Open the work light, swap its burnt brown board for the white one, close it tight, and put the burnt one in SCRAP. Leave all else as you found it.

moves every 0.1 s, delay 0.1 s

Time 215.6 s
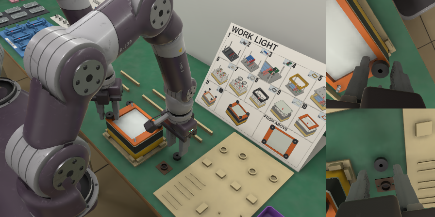C542 R511676396500600500567500426038e490556373 L458666420501600499400500491034e433543413

L499499500500438500500
L499499499499439500500
L499500499499439500500
L500500500499439500500
L500499500499438500500
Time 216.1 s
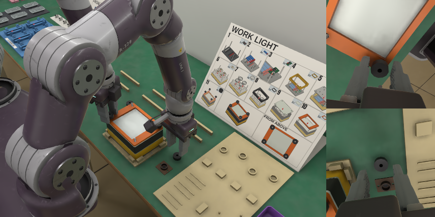C542 R511676396500600500567500426038e490556373 L458666420501600500464500407034e434543413

L499499500500438500500
L499499499500439500500
L499499499499439500500
L499499499499439500500
L499500500499438500500
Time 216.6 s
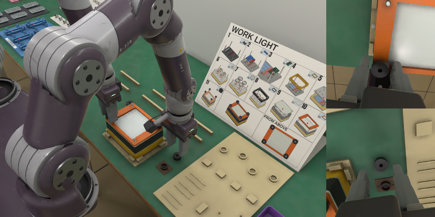C542 R511676396500600500567500426038e490556373 L458666420501600500569499427034e434543413

L499500499499438500500
L499499499499439500500
L499499499500439500500
L499499500500439500500
L500499500499439500500
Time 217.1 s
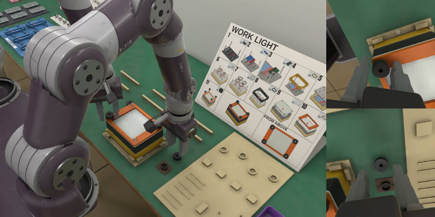C542 R511676396500600500567500426038e490556373 L458666420500600500595500531034e434543413

L500499500499438500500
L500500500500438500500
L499500499500439500500
L499499499500443500500
L499499499500464500500
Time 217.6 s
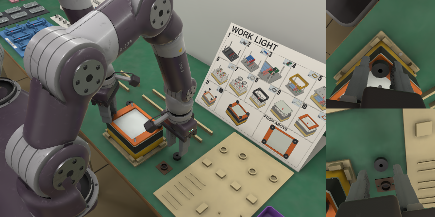C542 R511676396500600500567500426038e490556373 L458666420500600499514501599034e435543414

L499499500500486500500
hold
hold
L499500499501526499482
L499500499501550499500
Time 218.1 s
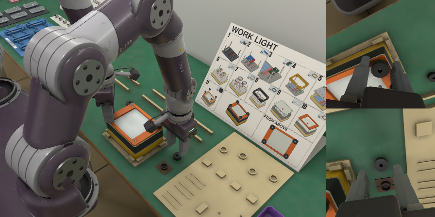C542 R511676396500600500567500426038e490556373 L458666421500600500495500600029e435543414

L499500499501561500500
L499499499500561501500
L499499499500562500500
L499499499501562500490
L499500499501561500500
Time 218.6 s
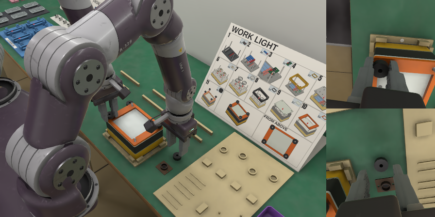C542 R511676396500600500567500426038e490556373 L458666421500600499587500549023e434543414

L499500499501561499500
L499500499501561499500
Re500500501 L499500499501562500500e497502499
L500500500500562500500
L499500499500561499500
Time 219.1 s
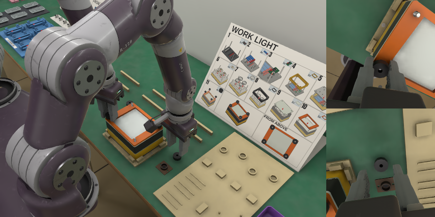C542 R511676396500600500567500426038e490556373 L458666421500600500575500434023e434543413

L499499499501561499500
L499499499501561500500
L499500499500561500500
L499500499501561500500
L499499499501562500500
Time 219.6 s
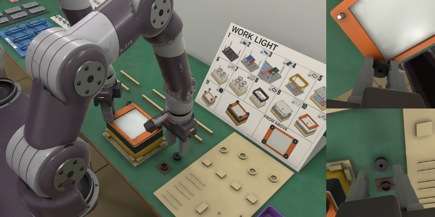C542 R511676396500600500567500426038e490556373 L458666421500600499484499401023e433543413

L499499499501562500500
L499499499501561499500
L499499499501561499500
L499500499501561499500
L500500500501561499500
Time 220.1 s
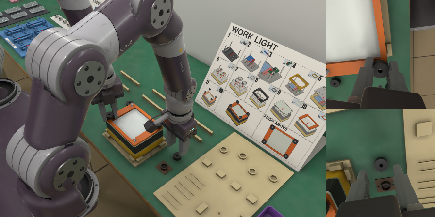C542 R511676396500600500567500426038e490556373 L458666420500600499402500483023e433543413

L500500500501561499500
L500500500501562499500
L499499499501562499500
L499499499501553499511
L499499499500511499500
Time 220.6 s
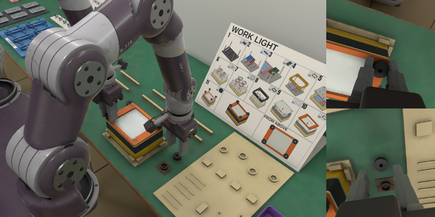C542 R511676396500600500567500426038e490556373 L458666420500600500439500579034e433544413

L500499500500466499500
L500500500499443499500
L499500500499438500500
L499499500499438500500
L499499499500439500500
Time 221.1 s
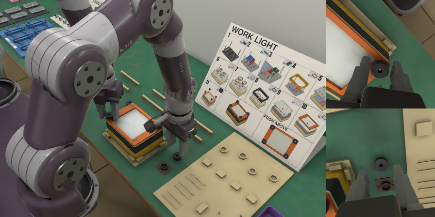C542 R511676396500600500567500426038e490556373 L458666421500600499401501514034e433544413

L500499499500439500500
L500499499499439500500
L499499500499438500500
L499500500499438500500
L499500499499439500500
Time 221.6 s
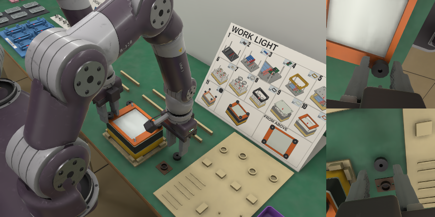C542 R511676396500600500567500426038e490556373 L458666421501600500445500417034e434543413

L499500499499439501500
L499499499499439501500
L499499500500439500500
L499499500500438500500
L499499499499438500500
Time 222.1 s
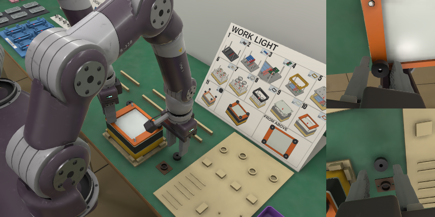C542 R511676396500600500567500426038e490556373 L458666421500600500551500414034e434543413

L500499499499439500500
L499500500500439500500
L499500500500439500500
L499499499499438499500
L500499499499438499500
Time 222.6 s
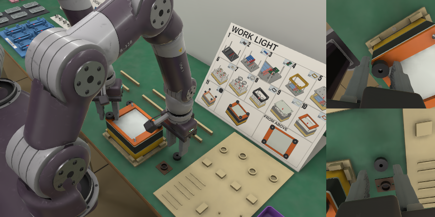C542 R511676396500600500567500426038e490556373 L458666420500600500598500520034e434543413

L499499500500439500500
L499499500500439500500
L499499499499439500500
L499500499499439500500
L499500500500447500482
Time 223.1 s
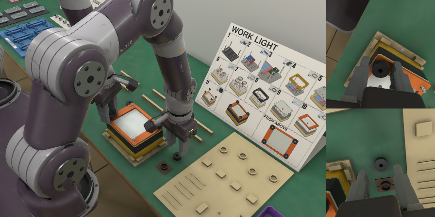C542 R511676396500600500567500426038e490556373 L458666420500600499535501594034e434543414

L500499500500488500500
L500499499501534500500
L499499499501557500500
L499499499501562500500
L499499499501562500491
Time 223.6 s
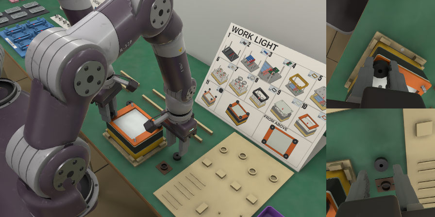C542 R511676396500600500567500426038e490556373 L458666421500600500566500575023e435543413

L499499499501562500500
L499499499501561500500
L499499499501561499500
L499499499501562499500
L499499499501562500500
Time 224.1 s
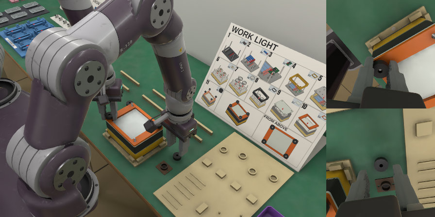C542 R511676396500600500567500426038e490556373 L458666421500600500599500484023e435543414

L499499499501561500500
L499499499501561499500
L499499499500561499500
L499499500500562500500
L499499499501562500500
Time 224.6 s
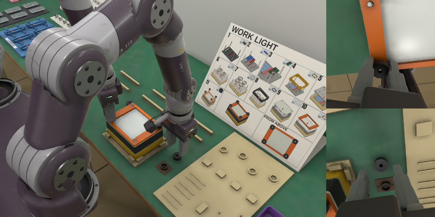C542 R511676396500600500567500426038e490556373 L458666420500600499529499404023e435543413

L499499499501561499500
L499499499501561499500
L499499500501561499500
L499499500501562499500
L499499500501562499500
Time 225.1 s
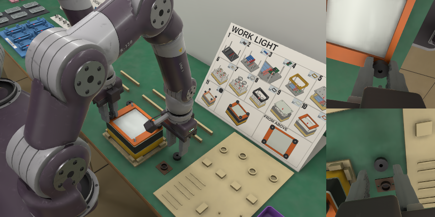C542 R511676396500600500567500426038e490556373 L458666420500600499426499433023e434543414

L499499500501561499500
L499499500501561499500
L499499500501561499500
L499499500501562498500
L499499500501562498500
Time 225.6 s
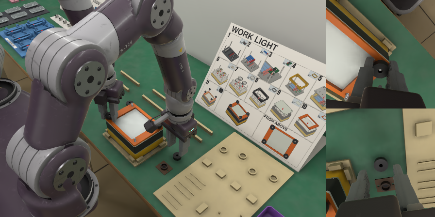C542 R511676396500600500567501426038e490556373 L458666420499600499412500548023e434544413

L499499499501557499500
L500499499500536499500
L500499499500514499500
hold
hold
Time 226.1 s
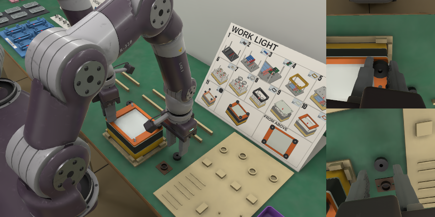C542 R511676396500600500567500426038e490556373 L458666420500600500451500587023e434544413

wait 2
L499499499500475499511
L499499499500450499500
L499499500500439499500
L500499500499439500500
L500500500499438500500
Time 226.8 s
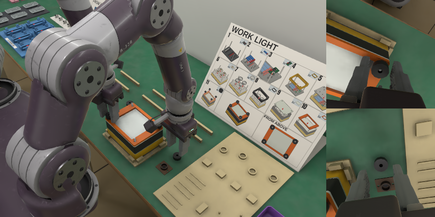C542 R511676396500600500567500426038e490556373 L458666420501600500411501546034e434543413

L499500499499438500500
L499499499500439500500
L499499500500439500500
L499499500499439500500
L499499499499438500500
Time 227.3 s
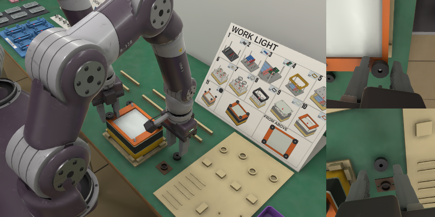C542 R511676396500600500567500426038e490556373 L458666420501600500420501440034e434543413

L500499499499438500500
L500500499499439500500
L499500500499439500500
L499499500499439500500
L499499500499439500500
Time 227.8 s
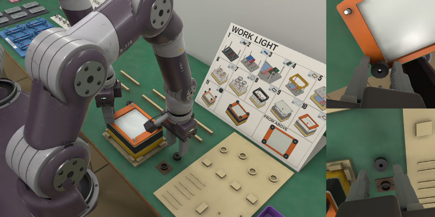C542 R511676396500600500567500426038e490556373 L458666420501600500520499402034e435543414

L499499499499439500500
L499499499500438500500
L499499499500438500500
L499500499499439500500
L499500500499439500500
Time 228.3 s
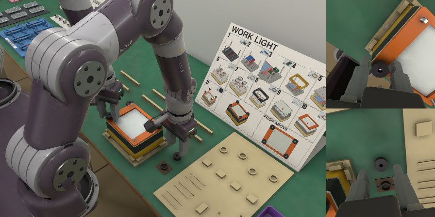C542 R511676396500600500567500426038e490556373 L458666420501600500599499486034e435543413

L499499500499439500500
L499499499499439500500
L499499499499438500500
L499500500500438500500
L499499500500439500500
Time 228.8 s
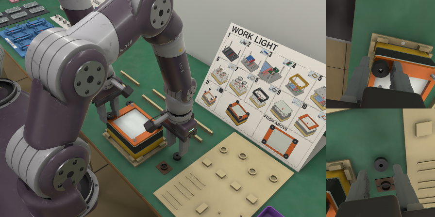C542 R511676396500600500567500426038e490556373 L458666420500600499555500584034e435543414

L500499499500447500482
L500499499500489500500
L500500500500534500500
L499499499501557500500
L499499499501562499500
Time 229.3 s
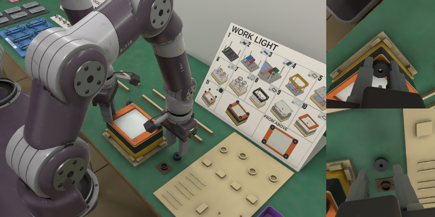C542 R511676396500600500567500426038e490556373 L458666421500600500537500593024e435543414

L499500499500562500500
L499500499501561500500
L499500499501561500500
L499500499500562500500
L499500499500562500500
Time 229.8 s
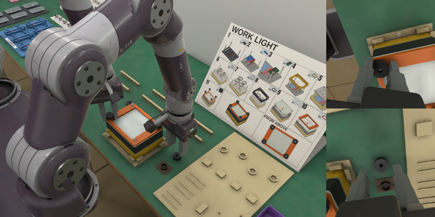C542 R511676396500600500567500426038e490556373 L458666421500600500598500518024e435543414

L499500499501561500500
L499500499501561500500
L499500499500562500500
L499500499500562500500
L499500499501561500490
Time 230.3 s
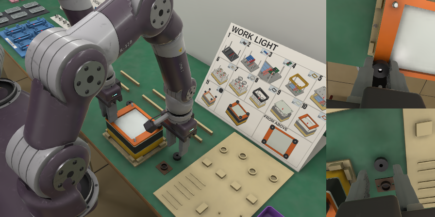C542 R511676396500600500567500426038e490556373 L458666421500600500559500419024e435543414

L499500499501561500500
L499500499501562500500
L499499499501562500500
L499499499501561500500
L499499499501561500500
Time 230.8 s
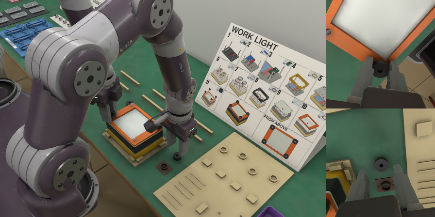C542 R511676396500600500567500426038e490556373 L458666421500600499452500412024e435543414

L499499499501562499500
L499499499501562499500
L499500499501561499500
L499500499501561499500
L499500499501562499500
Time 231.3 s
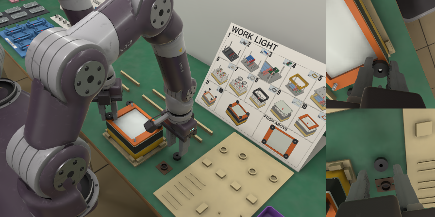C542 R511676396500600500567500426038e490556373 L458667421500600499400500505024e435543414

L499500499501562499500
L499499499500553500510
L499499499500511500500
L500499500500466499500
L500500500500443499500
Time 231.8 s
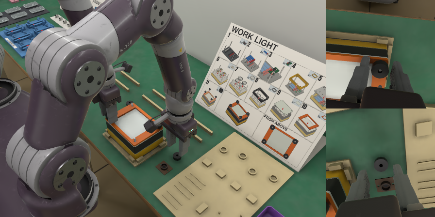C542 R511676396500600500567500426038e490556373 L458667420500600500431500572034e435543413

L500500500499439500500
L499499499499439500500
L499499499499439500500
L499499499500439500500
L499499500500438500500
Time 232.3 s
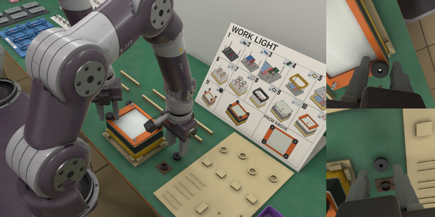C542 R511676396500600500567500426038e490556373 L458667420501600499402501481034e435543414

L499499500499438500500
L499500500499439500500
L499500499499439500500
L500499499499439500500
L500499499499439500500
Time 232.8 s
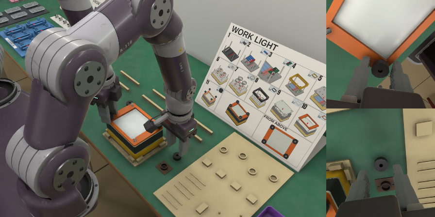C542 R511676396500600500567500426038e490556373 L458667420501600500486500401034e435543414

L499500500499439500500
L499500500499438500500
L499499500499438500500
L499499499499439500500
L499499499500439500500
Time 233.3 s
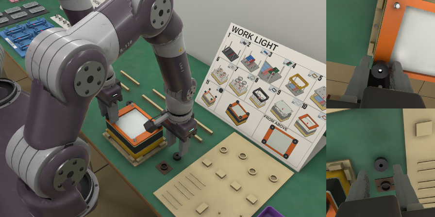C542 R511676396500600500567500426038e490556373 L458667421501600500577499436034e435543414

L499499499500439500500
L500499499499439500500
L500499500499438500500
L499499500499438500500
L499500500500439500500
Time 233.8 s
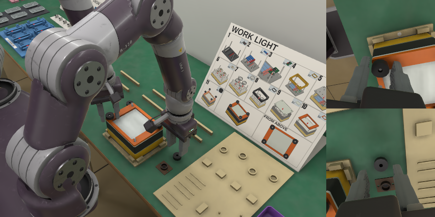C542 R511676396500600500567500426038e490556373 L458667420500600500591500541034e436543414

L499500499500439500500
L499499499500439500500
L499499499500443500500
L500499500500463500500
hold
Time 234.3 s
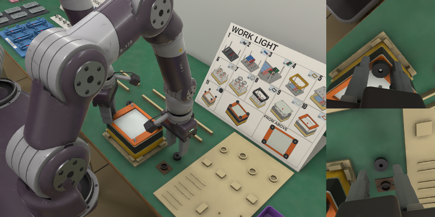C542 R511676396500600500567500426038e490556373 L458667420500600500505500600034e436543414

hold
hold
L499500499500525499482
L499500499500550499500
L499499500501561500500
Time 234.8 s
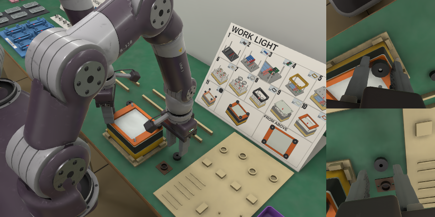C542 R511676396500600500567500426038e490556373 L458667420500600500505500600032e436543414

L499499500501561500500
L499499499501562500500
L499499499501562500500
L499499499501561500490
L499499499501561500500
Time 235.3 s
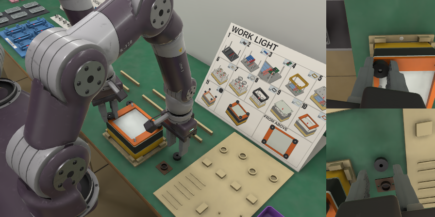C542 R511676396500600500567500426038e490556373 L458667420500600499596500529023e436543414

L499499499501562499500
L499499499501562499500
L499499499501561499500
L499499499501561500500
L499499499501562500500
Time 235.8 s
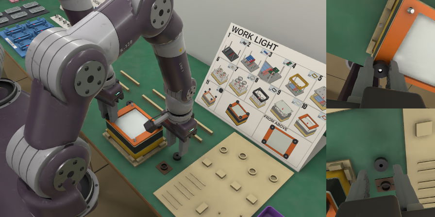C542 R511676396500600500567500426038e490556373 L458667420500600500575500434023e435543414

L499499499500562500500
L499499499501561500500
L499499499501561500500
L499499499501561500500
L499499499501562500500
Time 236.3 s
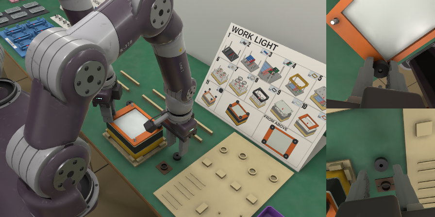C542 R511676396500600500567500426038e490556373 L458667421500600499463500407023e435543414

L499499499501562499500
L499499499501559499500
L499499499501546500500
L499499499500496500500
hold
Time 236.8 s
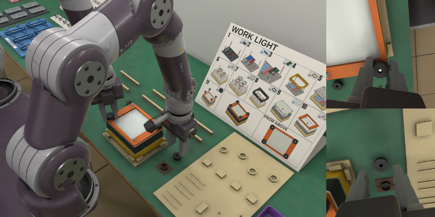C542 R511676396500600500567500426038e490556373 L458667420500600500404500472023e435543414

hold
hold
hold
R499506499 L499498499500498500511
R499513499 L499496500500496500500
